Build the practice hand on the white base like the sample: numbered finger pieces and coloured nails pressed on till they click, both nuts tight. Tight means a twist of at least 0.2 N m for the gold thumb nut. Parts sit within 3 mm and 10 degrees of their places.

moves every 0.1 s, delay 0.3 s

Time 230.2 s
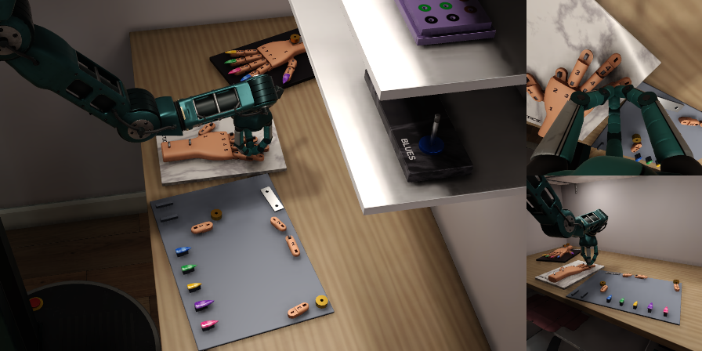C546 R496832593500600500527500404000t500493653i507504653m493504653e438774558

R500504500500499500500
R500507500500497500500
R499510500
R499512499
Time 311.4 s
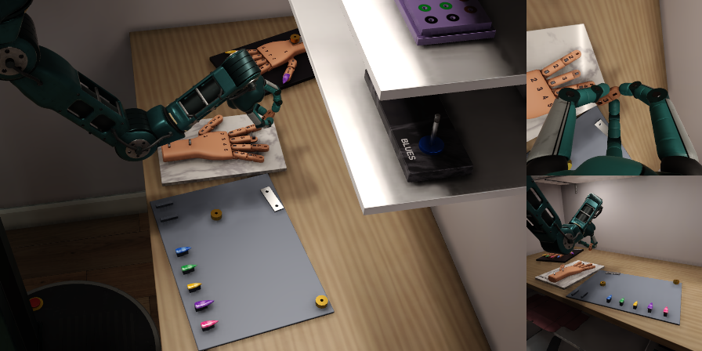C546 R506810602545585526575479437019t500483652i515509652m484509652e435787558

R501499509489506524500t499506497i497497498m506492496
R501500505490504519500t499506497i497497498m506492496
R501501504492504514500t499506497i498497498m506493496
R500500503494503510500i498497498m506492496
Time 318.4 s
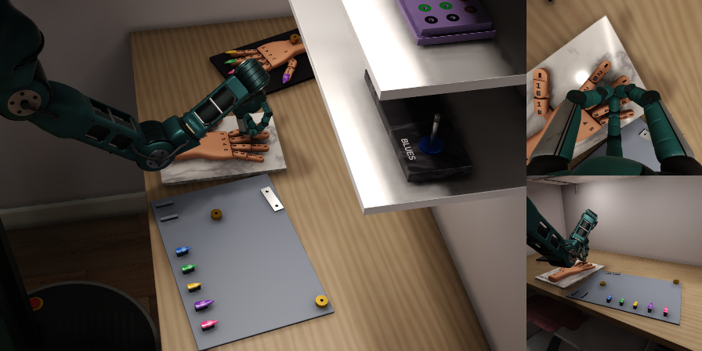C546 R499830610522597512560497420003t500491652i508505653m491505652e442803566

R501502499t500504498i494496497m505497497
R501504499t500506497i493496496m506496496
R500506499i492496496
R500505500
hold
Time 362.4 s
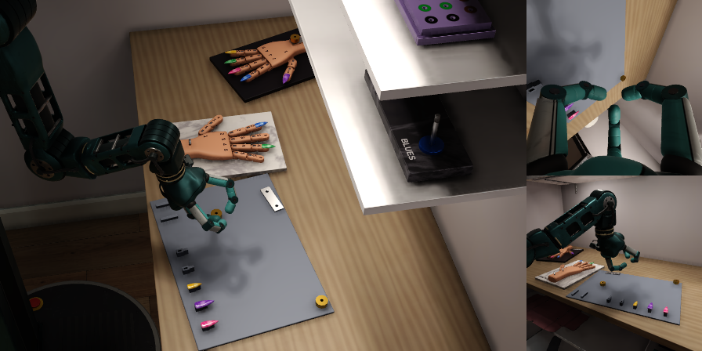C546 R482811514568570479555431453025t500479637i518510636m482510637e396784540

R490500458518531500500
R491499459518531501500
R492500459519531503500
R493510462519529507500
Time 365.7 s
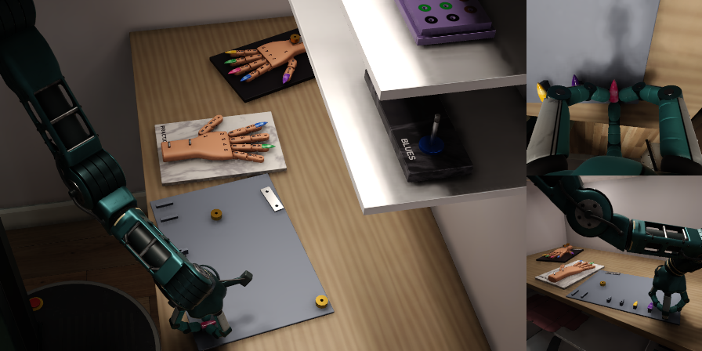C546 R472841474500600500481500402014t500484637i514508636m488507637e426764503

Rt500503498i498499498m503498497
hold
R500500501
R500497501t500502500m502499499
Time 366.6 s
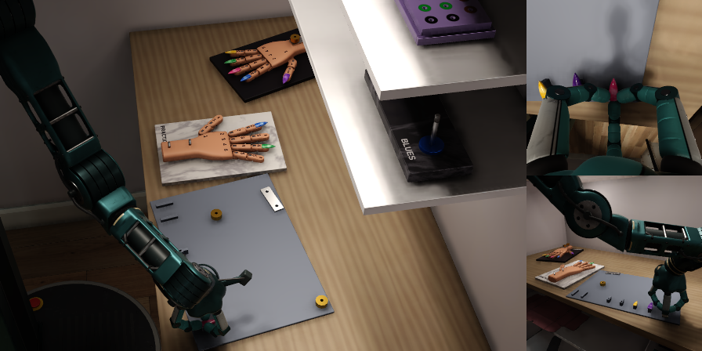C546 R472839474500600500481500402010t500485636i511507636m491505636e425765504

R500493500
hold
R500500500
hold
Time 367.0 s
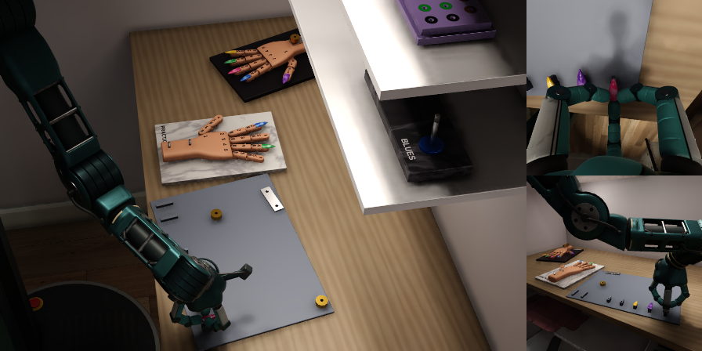C546 R472835474501600499481500402010t500485636i511507636m491505636e424766505

R500500502
R503498512
R506496525500501500500
R508496540
R510498550500501500500
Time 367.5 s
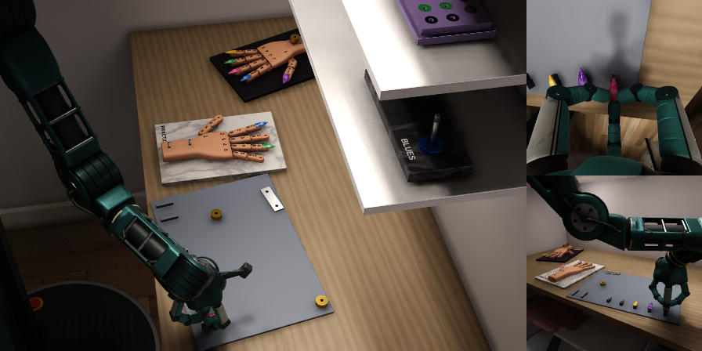C546 R473834475500600500481500402010t500485636i511507636m491505636e424767506

R512499555501502500500t500502499i498499499m502500500
R513500557
R513500557501501500500
R512500557500501500500m502500500
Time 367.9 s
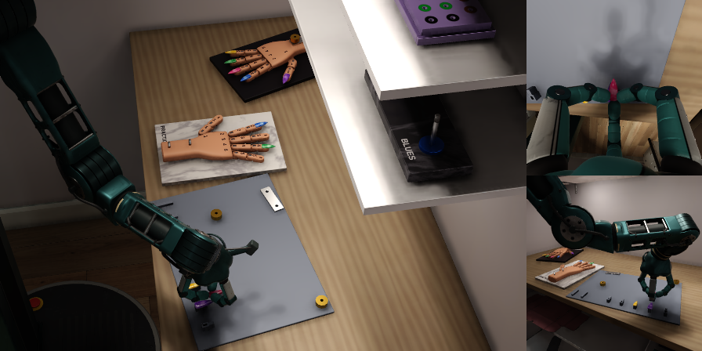C546 R477833493500600499480499402010t500485636i511507636m491505636e421774519

R512500557500502500500m502500499
R512500557m502500499
R513500557501501499500m502500499
R513500556501501499500m502500499
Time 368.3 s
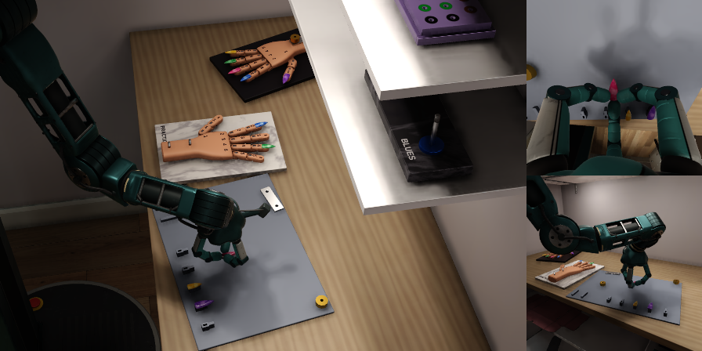C546 R483833518500600499478499403009t500485636i511507636m491505636e419777530

R512500556501502499500m502500499
R512500556m502500499
R513500557501501500500m502500499
R513500557501501500500m502500499
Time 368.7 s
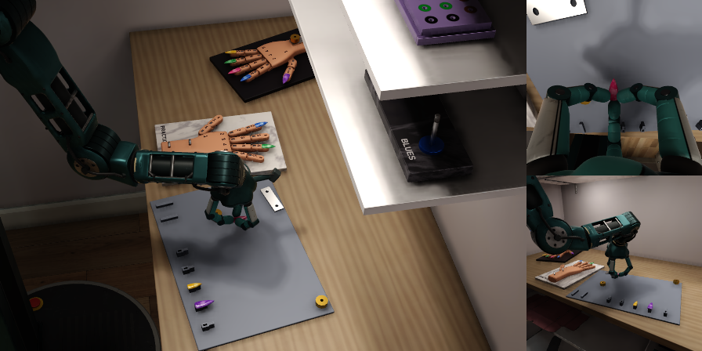C546 R489833543500600500475500403009t500485636i511507636m491505636e419778539

R513500557501502500500m502500499
R512500557m502500499
R512500556501501499500m502500499
R512499556501501499500m502500499
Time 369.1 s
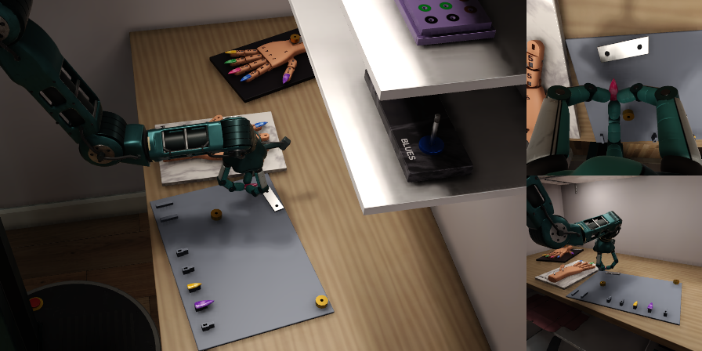C546 R494833568500600500473500404009t500485636i511507636m491505636e425776547

R513500556501502499500m502500499
R512501553m502500499
R509503544500501500500m502500499
R507504533m502500499
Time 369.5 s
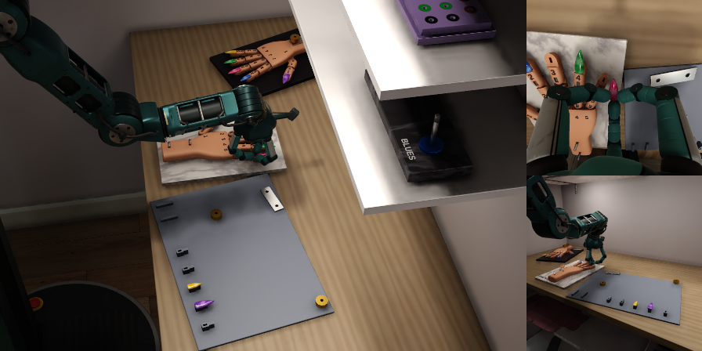C546 R499833590500600500472500404009t500485636i511507636m491505636e431772555

R504506517m502500499
R502507505501500499500m502500499
R501505500m502500499
Rm502500499
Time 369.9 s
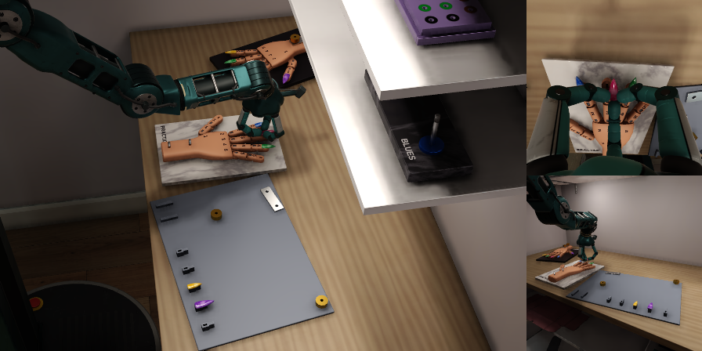C546 R504835610500600500470500405009t500485636i511507636m491505636e440762567

Ri498500499m502500499
Ri498500499m502500499
hold
hold
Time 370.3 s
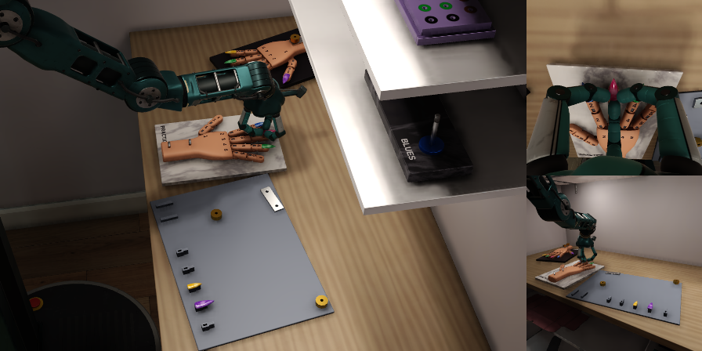C546 R504837611500600501470501405009t500485636i511507636m491505636e441761568

R500500500500500501500
R500500500501500503500
R500499500501500503500
R500500501500500502500
R500502501
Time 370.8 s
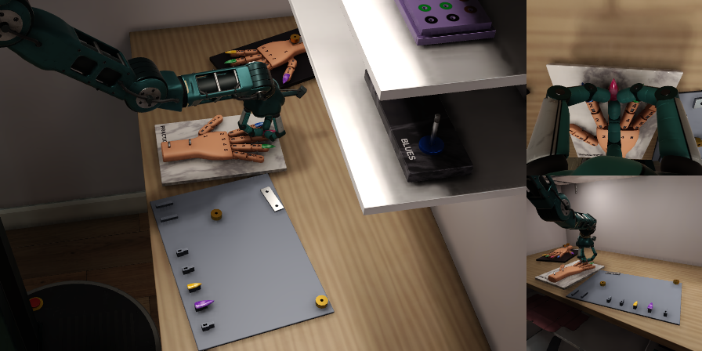C546 R504837611499600501470501405009t500485636i511507636m491505636e442760568

R500503500500500501500
R499504500
R500503500
R500502500
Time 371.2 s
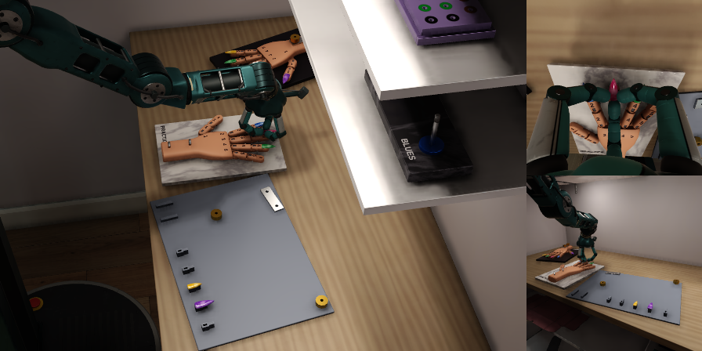C546 R504837611496600501470500405009t500485636i511507636m491505636e444758568

hold
hold
R501501500
hold
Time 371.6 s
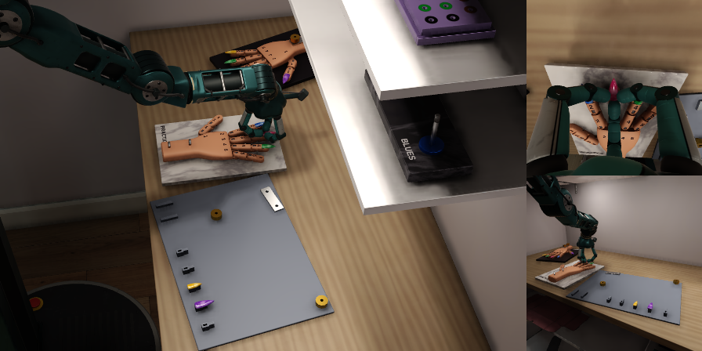C546 R504838611496600502470500405009t500485636i511507636m491505636e444758568

hold
hold
hold
Rt500501499i499500499m501500500
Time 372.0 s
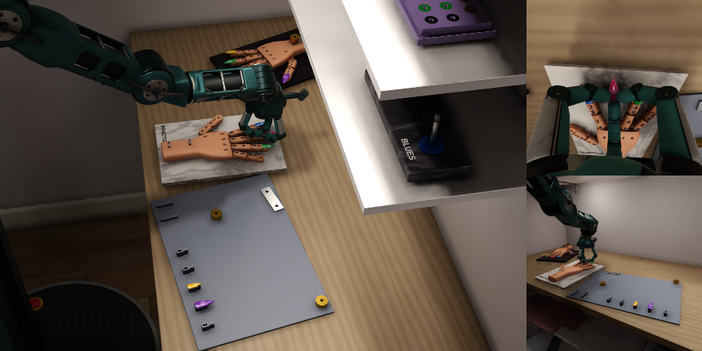C546 R504838611496600501470500405009t500485636i512507636m491505636e445757569

Rt500501500i499500500
Rt500499500i501501500m499501500
Rt500498500i502501500m498501500
Rt500497500i503502500m497502500
Rt500497500m497502501
Rt500499500i502501500m496502501
hold
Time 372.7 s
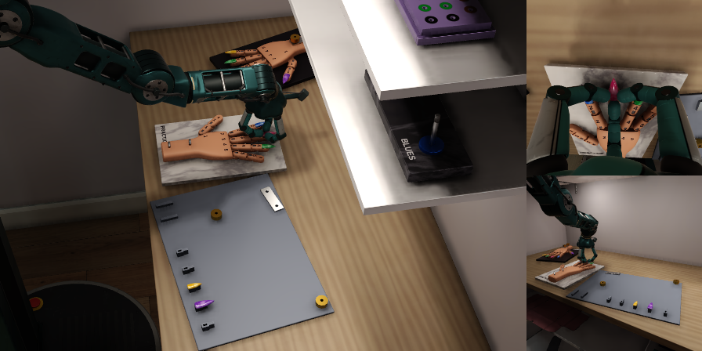C546 R504838611496600501470500405011t500484636i512507636m491505635e445757569

Rm497502501
R498500500
R498498500m498501501
R499497500
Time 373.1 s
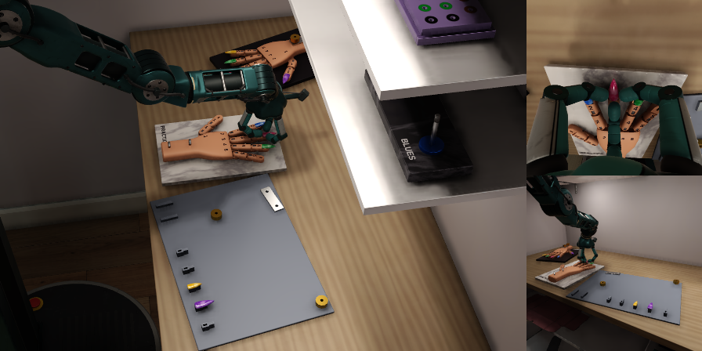C546 R504838611496600501470500405016t500482636i515509636m488507635e445757569

R500495500m498501501
R500495500
R501496500
R501498500500500499500
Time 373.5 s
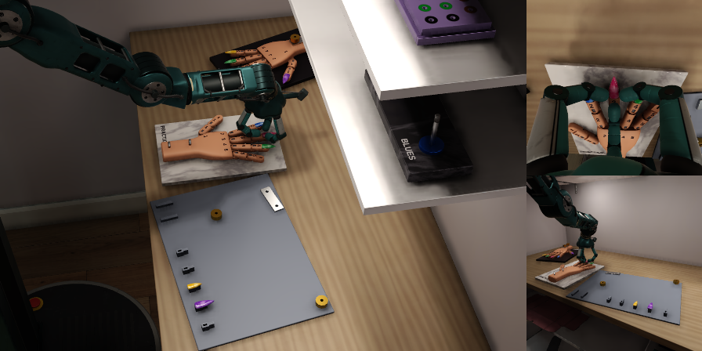C546 R504837611496600502470500405018t500482636i515509636m486508636e444759568

R502499501499500498500t500505500i496498500m504497500
R501501501499500498500
R502500501499500498500t500505500i496498500m505497500
R502500501499500498500t500501499i499499499m502499499
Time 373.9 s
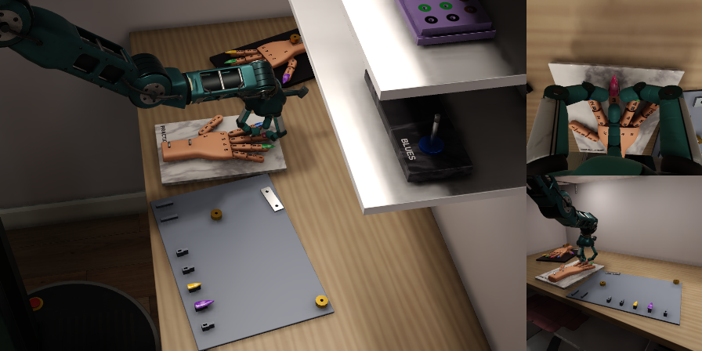C546 R504836611497600502470500405019t500482636i515509636m485509637e443759568

Rt500502499i497498498m503498498
Rt500499500i499500500m501499500
Rt500501499i498499499m502499498
Rm502499499
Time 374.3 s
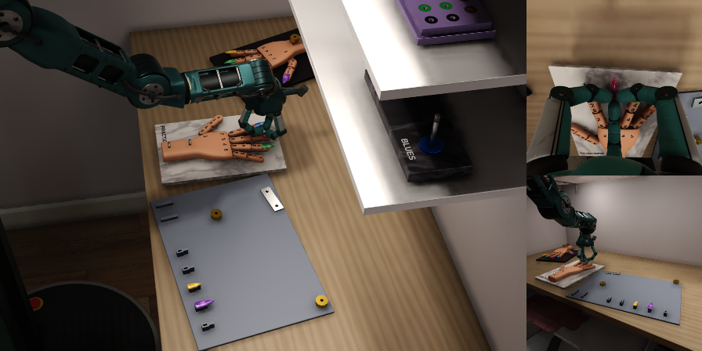C546 R505836611500600500470500405009t500487636i511506636m490506637e442760568

Rt500500501i500500501m501500500
R500501500t500501500i499499500m501499500
R500504499
R500506499t500501501i500500501m499501502
R499507499t500501500i499499500m501500500
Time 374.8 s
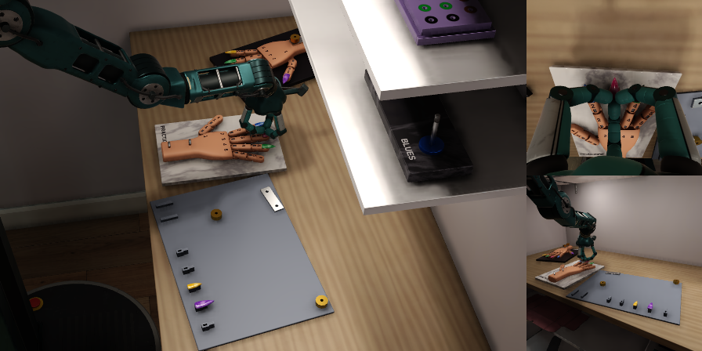C546 R505836611500600500470500405005t500488636i510506636m492505635e442760569

R499507499t500500501i501500501m498501501
R498509498t500500501
R497511498500500500500m498501502
R497513498i501501502m497502503
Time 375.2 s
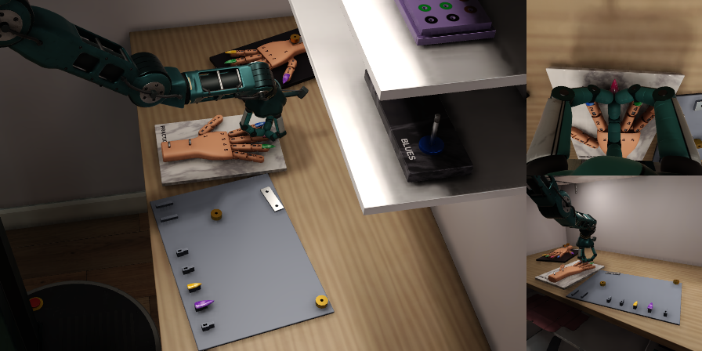C546 R505838611500600500470500405003t500490635i509505635m492504635e443759569

R496515498t500498502i501501502m498501502
R496515497t500500501i499499500m500500501
R496516497m501500501
hold
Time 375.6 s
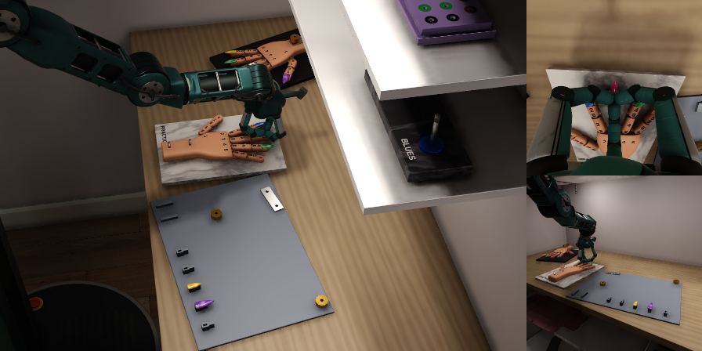C546 R505838611502600501470502405003t500490634i509505635m492505634e443759569

hold
R501500500
R500497499
R499495499t500497501i503501501m497502501
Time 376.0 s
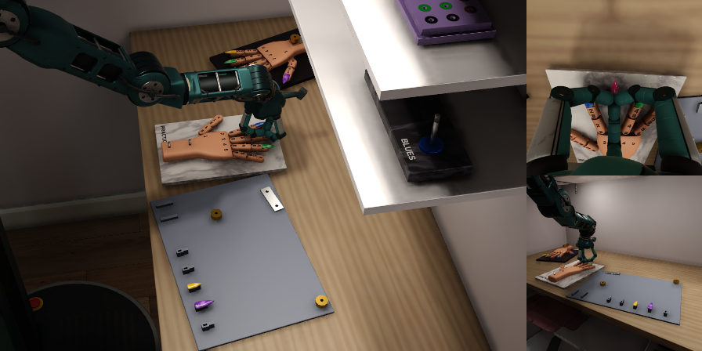C546 R505839611502600501470502405003t500490633i508505633m492504633e443759569

R498493498t500491501i508505501m491505501
R498493499t500488501i511507501m488507501
Rt500490501m490506502
hold
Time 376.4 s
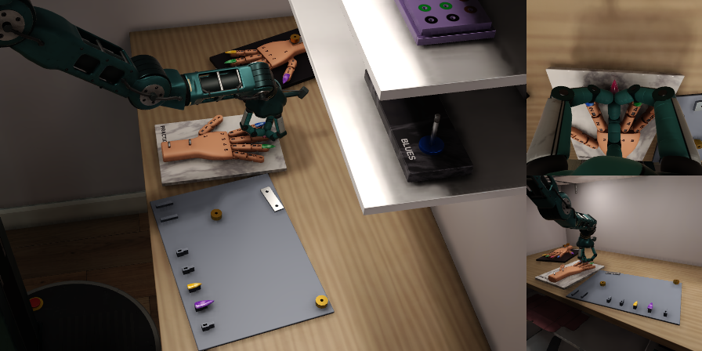C546 R505837611500600500470500405005t500488635i509505635m491505635e442760568

Ri503502501
hold
hold
R500497500
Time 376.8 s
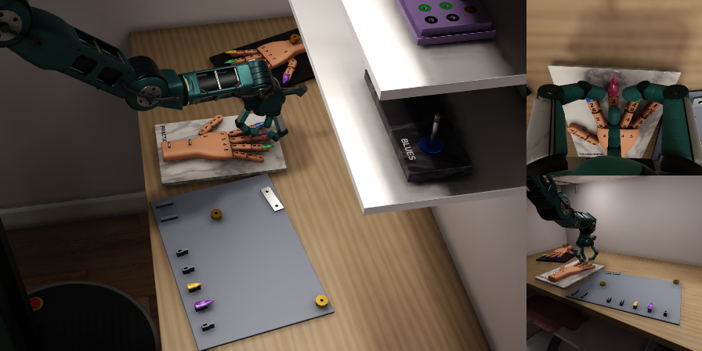C546 R505836611500600500470500405029t500477636i519511636m480511637e441761568

R500491500e501490501
R500484500e501482500
R500482500e501479500
R499486500e500484500
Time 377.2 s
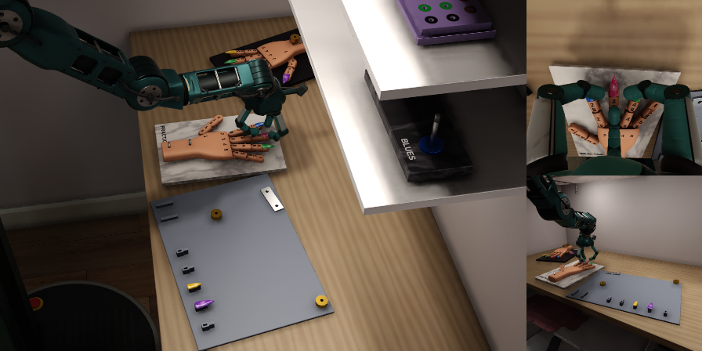C546 R505834611500600500470500405030t500476636i520512637m480512637e441759568

R500492500
hold
hold
hold
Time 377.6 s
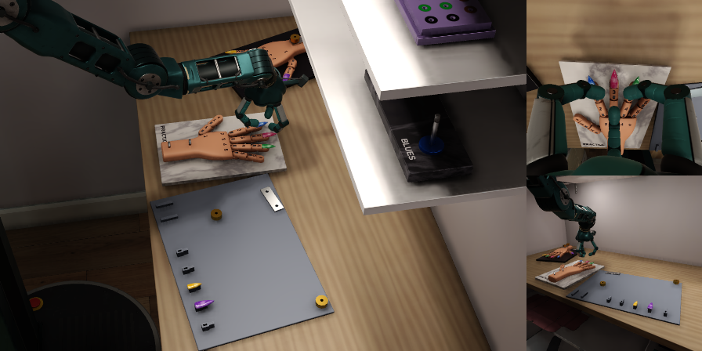C546 R505828611500600500470500405030t500476636i520512637m480512637e441753568

hold
R496500487
R492500473
R488501458500499500500
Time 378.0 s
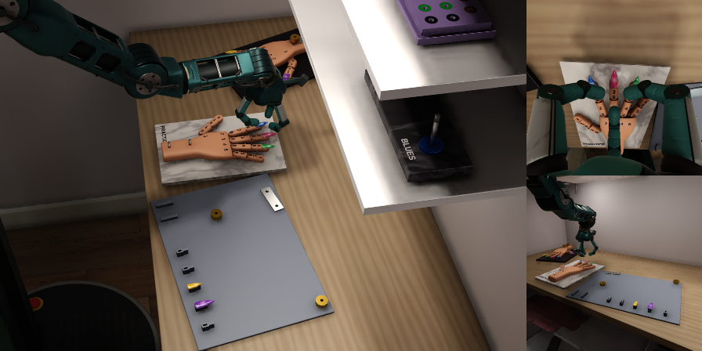C546 R505828611500600500470500405030t500476636i520512637m480512637e441753568

R486500449
R484500444
R484500443500499501500
R484500443499498501500
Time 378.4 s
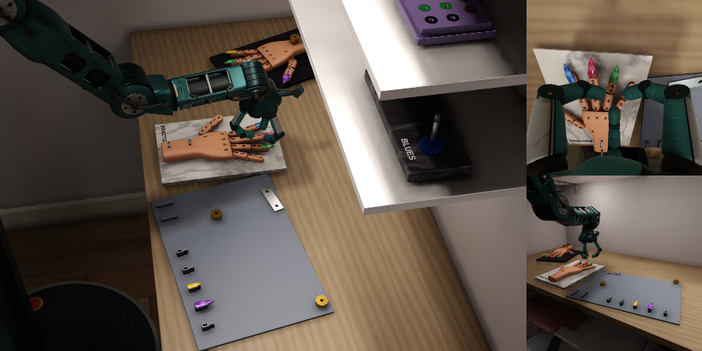C546 R500828595501600500471501404030t500476637i520512637m480512637e432763558

R485500443499498500500
R485501442
R484501442499499501500
R484500443499498501500
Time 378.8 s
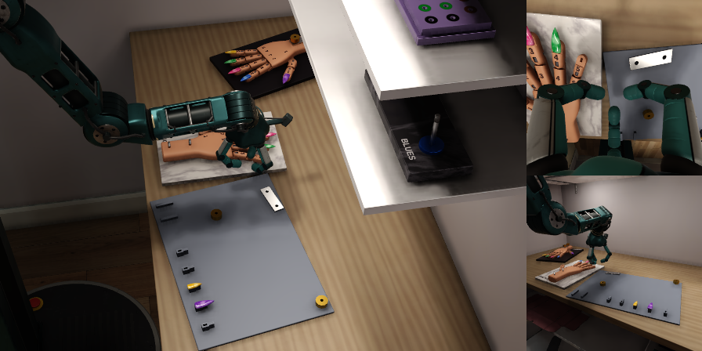C546 R493828570501600500473501404030t500476637i520512637m480512637e422770547

R484500443
R484500443500499500500
R485500442
R485500442499499501500
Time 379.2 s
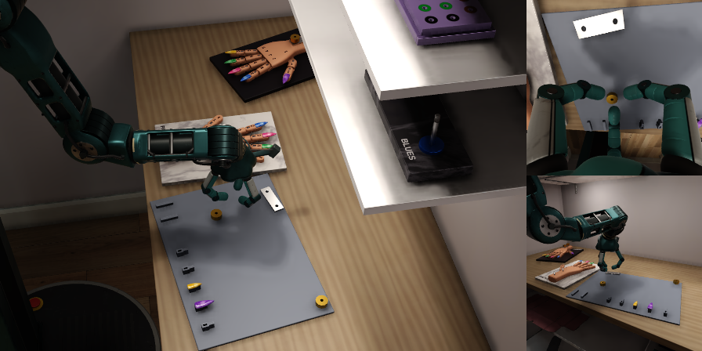C546 R485828545501600500474500403030t500476637i520512637m480512637e415772539

R485500442499498501500
R485500443
R484501443499499501500
R485502443499498501500
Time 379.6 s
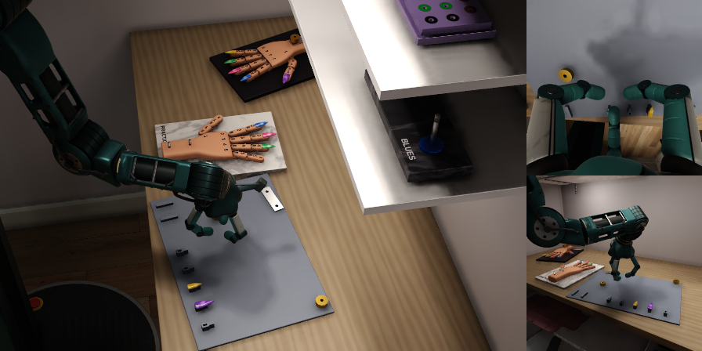C546 R478828519501600501476501403030t500476637i520512637m480512637e414771531

R485504446
R488508457
R492513470
R496512485499499500500
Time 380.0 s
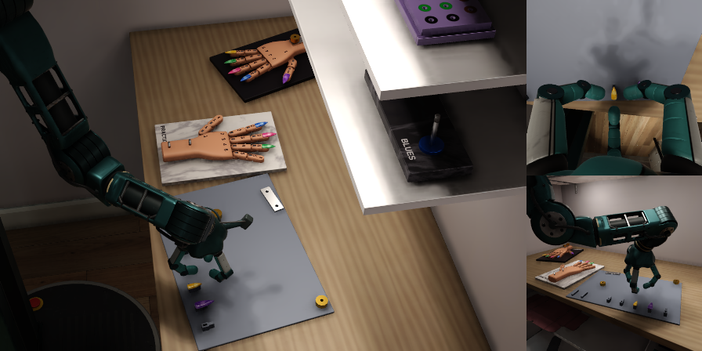C546 R471829495500600501478501402030t500476636i520512637m480512637e416768519

R499509496
R500505501
hold
hold
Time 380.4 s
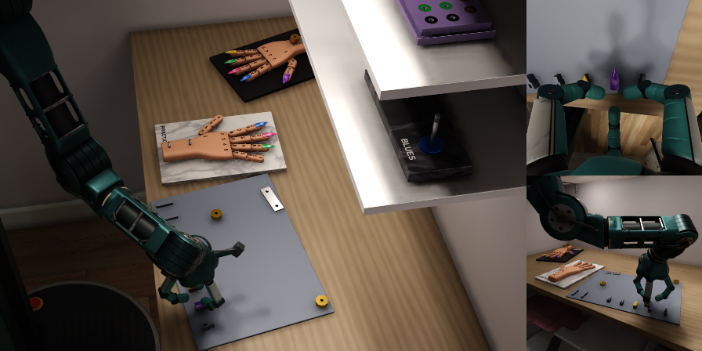C546 R468834487500600500479500402030t500476636i520512637m480512637e418766514

R500505499
R500511499
R501512499
R501511500500499500500
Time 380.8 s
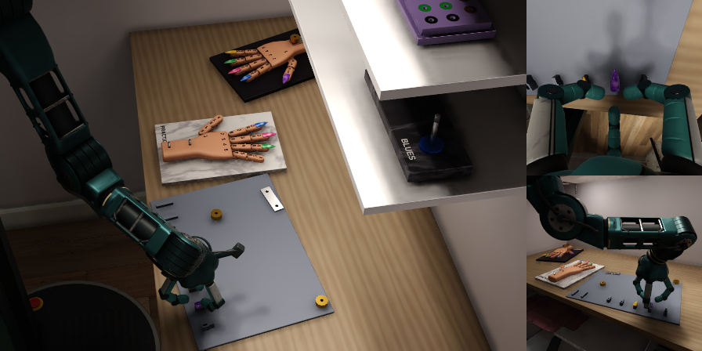C546 R468835487500600500479500402030t500476636i520512637m480512637e418766514

R501509500
R500507500
hold
hold
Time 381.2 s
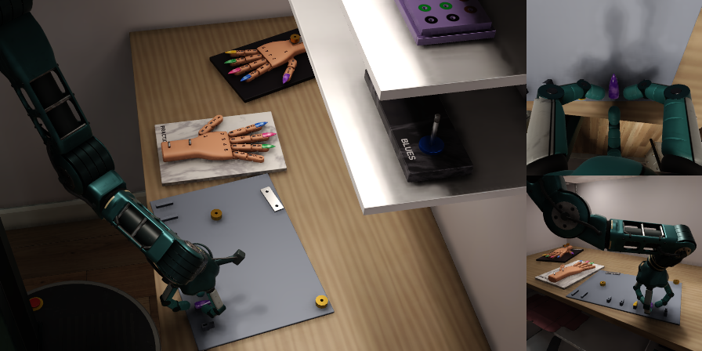C546 R469840486500600500480500402030t500476636i520512637m480512637e419765513

Rt500504500i497499500m503498500
Rt500506500i496497500m505497500
hold
Rt500504500i495497500m505497500
Rt500503500i495497500m505497500
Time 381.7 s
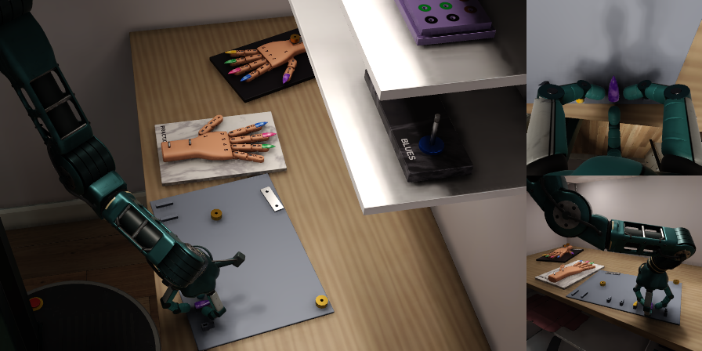C546 R469841486500600500480500402029t500477637i520512637m480511637e419764513

Rt500503500m505497500
Rt500499500i495497500m505497500
Ri500500499m505497500
Ri500500499m502499499
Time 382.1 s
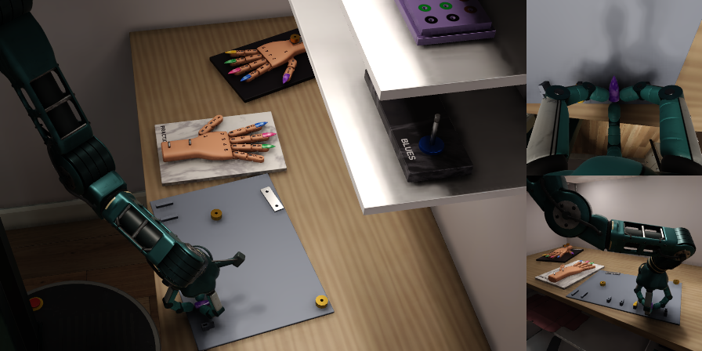C546 R469841486500600500480500402015t500483637i514508637m487507637e419764513

Rt500503499i497498498m502499498
Rm502499497
Rt500503499
Ri497498498
